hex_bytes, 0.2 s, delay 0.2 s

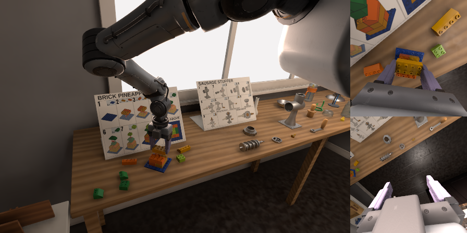R 663 50 793, 0 100 0, 100 0 9, 94. L -42 522 689, 0 100 0, 94 0 -35, 62. Base. Camera 595, 2 46 89, 100 -5 0

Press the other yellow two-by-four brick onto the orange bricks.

8008008008008008000007F6807858800800800711800800800
